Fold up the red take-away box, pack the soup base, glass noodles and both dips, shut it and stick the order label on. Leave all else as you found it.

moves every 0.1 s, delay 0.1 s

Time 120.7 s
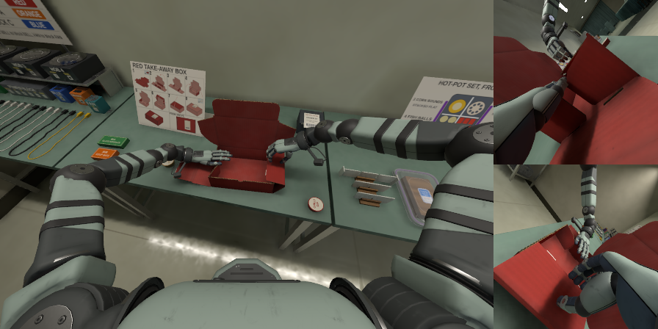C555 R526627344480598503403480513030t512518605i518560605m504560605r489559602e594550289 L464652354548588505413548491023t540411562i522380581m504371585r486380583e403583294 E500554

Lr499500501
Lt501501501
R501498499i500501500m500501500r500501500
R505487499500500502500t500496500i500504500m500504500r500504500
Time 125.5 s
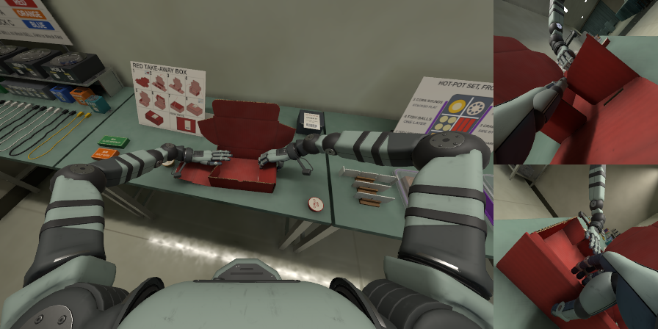C555 R521641345480598503403479512053t512506605i518571606m504572605r490569602e591560295 L464652354548588505413548491023t540411563i522380581m504371585r485378582e403583294 E500554

R499509500499500493500t500504500i500497500m500498500r500498500 Lt502501501m500502502r500502503
R499504499t501506500i500497500m500497500r500497500 Lt501501501r500502503
R500502499500500499500t501507499i500496499 Lt501501500r500501502
Rt501509499i500496499m500496499r500497500 Lm500499498
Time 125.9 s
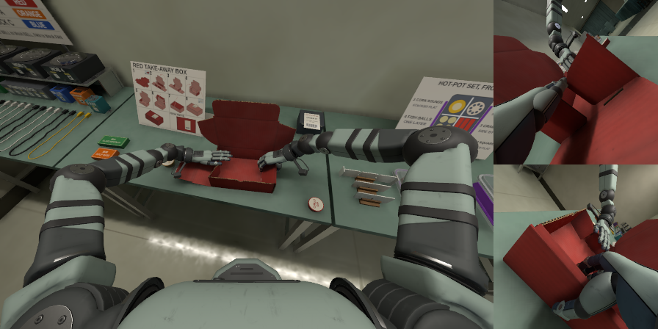C555 R521645345488599502402488512048t512508605i518567606m504569605r490566602e586559297 L464651354548588505413548491022t540411563i522380581m504373588r485379582e403583294 E500554

Rt501511498i500494499m500496499r500496500 Lt501500500r500502502
Rt501513499i500493500m500494500r500495500 Lt502501500r500504504
Ri500493500m500495500r500495500 Lt501500500
R498500499500500499500t500513498i500494499m500496500 Lr500501501
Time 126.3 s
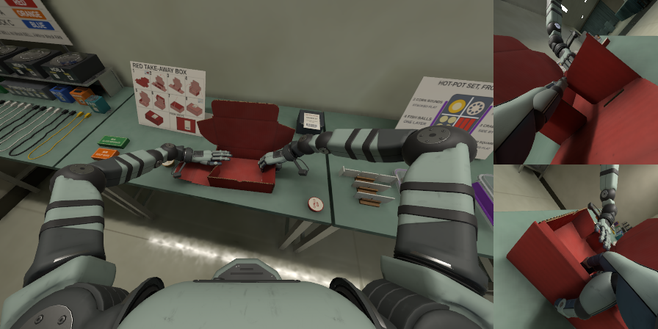C555 R521645345488599502401488512037t513513604i518562605m504563605r490562603e586559297 L464651354548588505413548491023t541411562i522380581m504372586r486380584e402583294 E500554

R498502499500500498500t500515497i500491498m500494499r500497500 Lt502500501r499500500
R497504500500500496500t500516496i499491498m500494499r500495500 Lt501500500r499500499
R497504500500500495500t501515496i499491498m500494499
R499504500499500496500t501513497i500491498m500495499r500495500 Lt501501500
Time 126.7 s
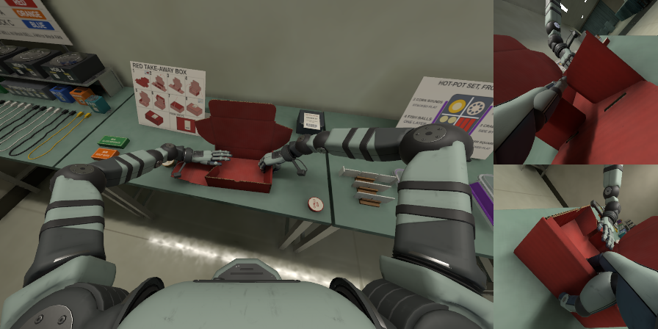C555 R520646345493600501401492512020t513523603i517555604m504557604r490557603e584558298 L464652354547588505413548491023t542411562i522380581m504371585r485379582e402583294 E500554

R501502499t501512498i500492499m500496500 Lt501501501r501499500
R502502499500500499500t501513497i500493499m500496500r500496500 Lr501499500
R503501499500500498500t501514496i500493498m500496499r500496500e501502500 Lt502500500
R503501499t501514495i500491497m500495499r500496500 Lt502500500r501502503
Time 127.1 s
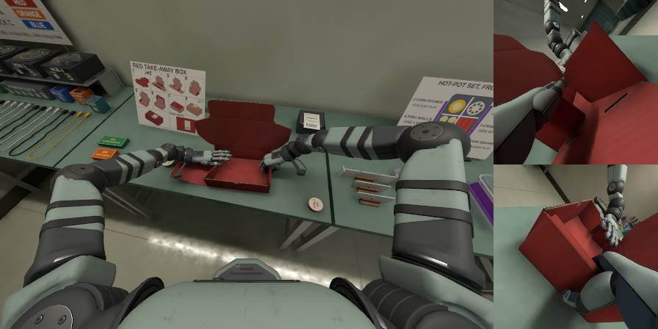C555 R521647344496600500401496513008t513530602i517549603m504551604r490552603e583557299 L464652354547588505413548491023t542412563i522380581m504371585r485377580e402584294 E500554

R502501500500499499500t501513496i499490497m500495499r500496500 Lt503500499r501503504
R504502499500500499500t501514495i499489496m500495499 Lt503501500r500503503
R505502499500500498500t502515494i499487495m500494498r500494498 Lt502500500r500503504
R507503499t502517493i500486494m500492497r500493497 Lr500502502
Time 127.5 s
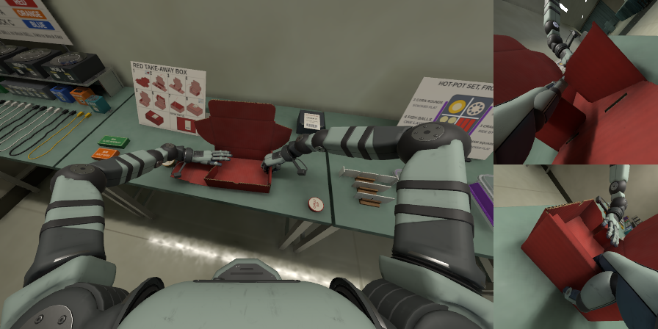C555 R522647344497600500401497512005t513532602i517549604m504549604r490550603e584558299 L464652354548588505413548491023t545412563i522380581m504371585r485378581e403584294 E500554

R508503500500500498500t502518493i499485494 Lt499500500
R508503500500501500500t502519492i499484494m501491497 Lr500505505
R506502500500501503500t502521491 Lt503501500r500501501
R506502499500501505500t503522490i500483493m501490496
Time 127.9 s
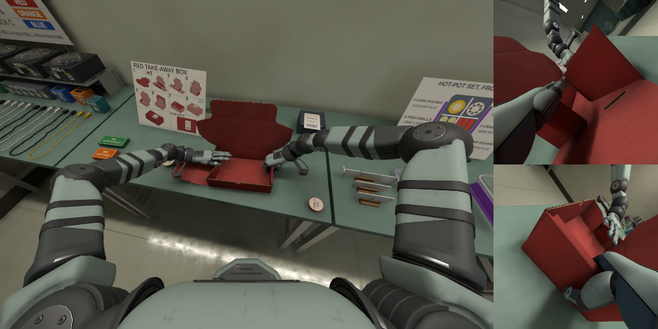C555 R524647345498600501401497512004t513532602i518548604m504549604r489549603e584557299 L465652354547588505413548491023t543412563i522380581m504371585r486382586e403583294 E500554

R506502499501501506500 Lt504501500r499498497
R505502499501500507500t502523488i497482491m500489494r501493497 Lt504501500r499498496
R505502499500500507500 Lr499498496
R505501499500501507500t502525487i498480490m500488494r502492497 Lt504501500r499498496
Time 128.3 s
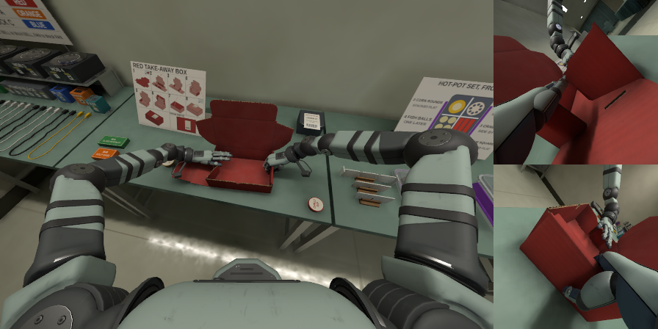C555 R524647344488599502401488511003t513533602i517548605m504549605r489549603e588560297 L465652354547588505412547491024t545412563i522380581m504371585r486381585e403583294 E500554

R504500500501501507500 Lr499498495
R504500500501501505500t504526486i501479489m500487493
R504500500501501503500 Lt504502500
Rt504527485i500478489m500486492r501491496 Lr500498496
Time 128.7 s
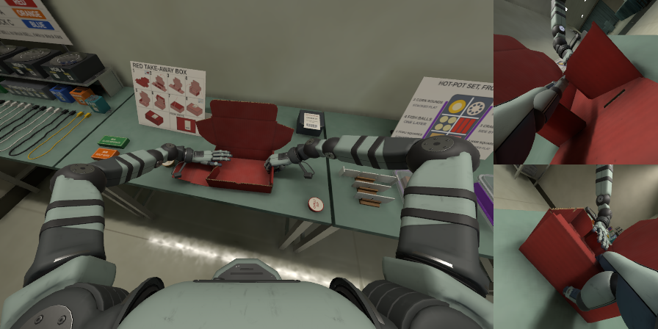C555 R524647344480598502403480512003t512533602i517548605m503549605r490549603e591563295 L464652354547588505412547491024t546412562i522380581m504371585r485379581e403583294 E500554

R502500499 Lr500500499
Lt504501500r500500501
Lt505502500r500501502
Lr500501502
R502501500500501497500 Lr500501502
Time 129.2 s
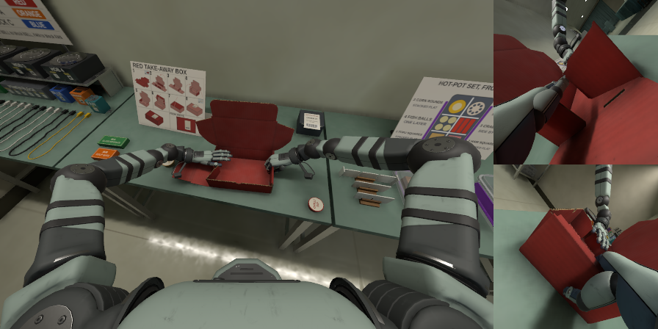C555 R524647344479598502403479511003t512533602i516548605m500548604r489549603e592563295 L464652354547588505412547491024t546412562i522380581m504371585r485378579e403583294 E500554

R501501500499501493500 Lt504501500r500501502
R500502501499501490500t504527485m504485491 Lt503501500r500501502
R500502501499501489500 Lt504501500r500501502
R500503500499501488500 Lt505502500r500501502
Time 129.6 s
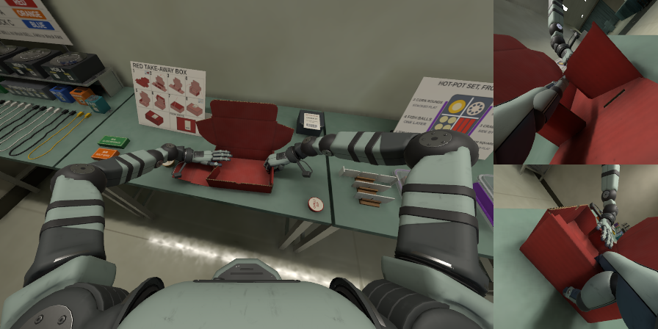C555 R524647344489599501401489511003t512532603i516547605m502548604r490548603e588560297 L464652354547588505412547491024t545412563i522380581m504371585r485378581e403583294 E500554

R500504500499501488500 Lr500500501
R500504500499501488500 Lt505502500r500502502
R501505500498501488500 Lr500502502
R501505500498501491500t503530484i500481490m502487492r500494497 Lt506502499r500502502
